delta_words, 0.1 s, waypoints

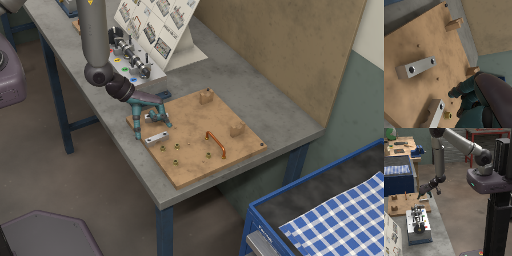R -80 926 974, 27 87 -42, 84 0 54, 62, tips 15 -7 124, 15 95 127, 6 44 75, -10 40 66, -22 39 60. Base. Camera 971, 2 69 73, 100 -3 0

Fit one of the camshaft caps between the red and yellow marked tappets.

R right 4 down 18 near 6 tipaway 0 close 4t499502500i500503498m500500499r500500501l500500500 B500500500
